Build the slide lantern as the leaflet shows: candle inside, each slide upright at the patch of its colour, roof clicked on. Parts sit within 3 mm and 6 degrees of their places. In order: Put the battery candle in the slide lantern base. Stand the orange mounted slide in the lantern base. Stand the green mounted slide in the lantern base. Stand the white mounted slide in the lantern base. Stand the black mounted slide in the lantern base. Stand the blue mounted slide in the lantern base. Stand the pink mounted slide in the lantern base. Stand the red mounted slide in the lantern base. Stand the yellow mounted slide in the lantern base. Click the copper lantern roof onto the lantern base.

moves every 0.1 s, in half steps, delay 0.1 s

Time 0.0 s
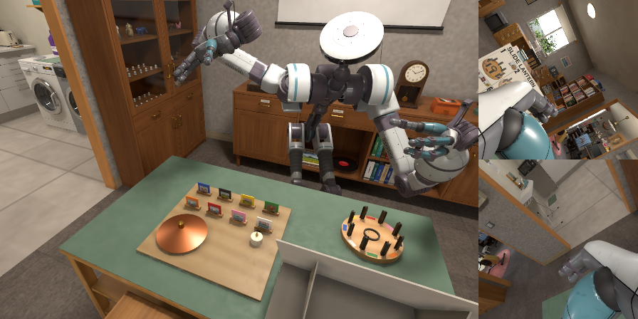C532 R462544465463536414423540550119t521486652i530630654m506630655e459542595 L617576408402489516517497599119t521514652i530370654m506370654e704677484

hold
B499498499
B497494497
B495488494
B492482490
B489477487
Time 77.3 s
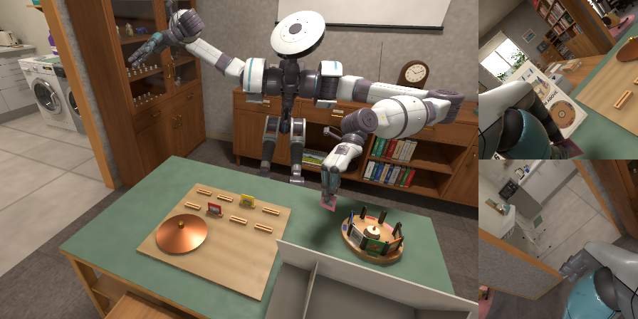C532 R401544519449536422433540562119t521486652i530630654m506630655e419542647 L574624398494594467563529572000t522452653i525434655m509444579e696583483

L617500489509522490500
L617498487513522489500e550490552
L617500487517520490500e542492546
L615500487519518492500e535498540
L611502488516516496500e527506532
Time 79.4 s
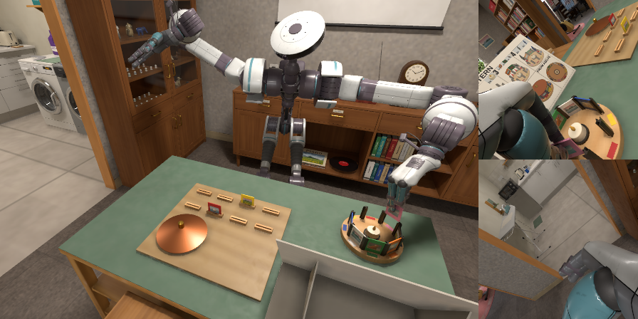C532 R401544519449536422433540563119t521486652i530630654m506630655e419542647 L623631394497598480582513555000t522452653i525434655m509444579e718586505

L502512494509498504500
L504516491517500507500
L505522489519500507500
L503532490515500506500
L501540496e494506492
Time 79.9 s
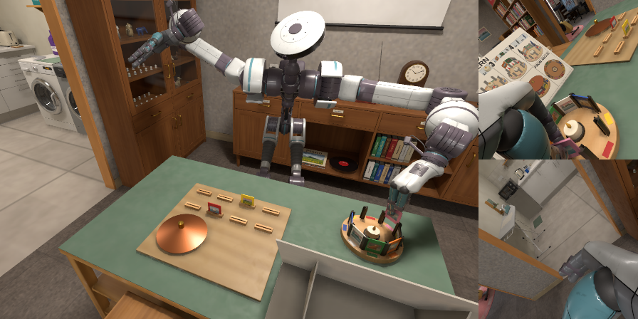C532 R401544519449536422433540563119t521486652i530630654m506630655e419542647 L623635393493599490582511557000t522452653i525434655m509444579e716587503

L501538498
L500532500
L500522500
L500508500
hold
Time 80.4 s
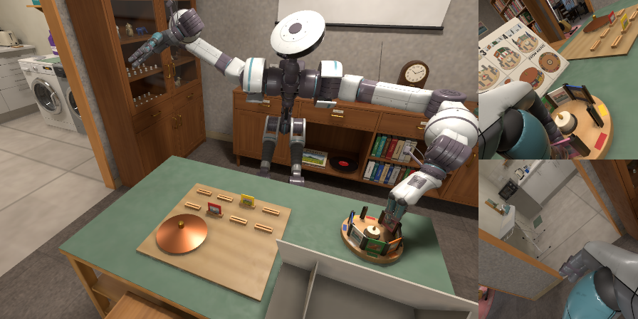C532 R401544519449536422433540563119t521486652i530630654m506630655e419542647 L623643393492599493581510557000t522452653i525434655m509444579e715589502

hold
L500500500t501494498i501506498
L500502500t500498499i500502499
Lt500501500i500499500
hold
L500498500t500501500i500499500
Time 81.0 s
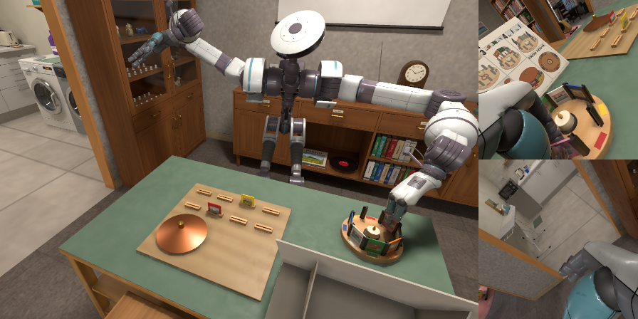C532 R401544519449536422433540563119t521486652i530630654m506630655e419542647 L624644393492599493581510557000t521454653i525433655m509444579e715589502

L500494500t500501500
L500476500t500503500i499497500
L494456500t500506500i499492500m500501504
L464444505498496501500t500506500m500500507
L429448510494492500500t500504500m500503507e484474481
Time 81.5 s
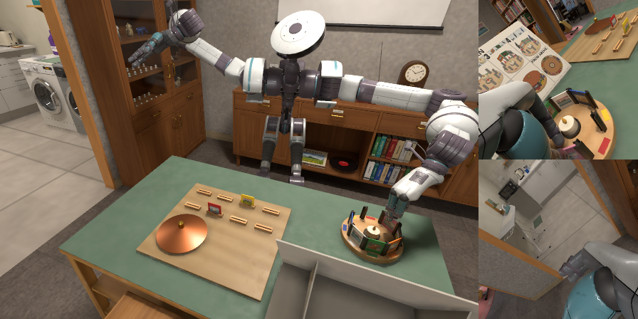C532 R401544519449536422433540563119t521486652i530630654m506630655e419542647 L623638393492599493581511557002t521458653i524428655m509445581e715588502

L398464517487488501500t500501500m500501507e484476481
L388478518481486503500m500500506e481480478
L383492521478484507500m499499505
L383496519477484508500
L383500521481482509500i499499500m500500502
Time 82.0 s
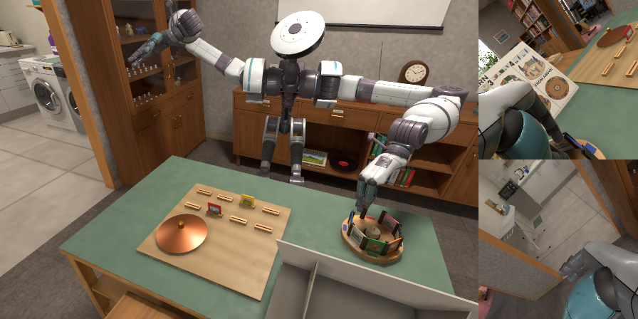C532 R401544519449536422433540563119t521486652i530630654m506630655e419542647 L596630396491597478574521564005t521460653i524424655m508446591e710583496

L381500519487482511500e454508453
L380502516493482511500e441508443
L380502514499482510500e428514436
L382502517502480509500e418518433
L382500517502480509500e413514436
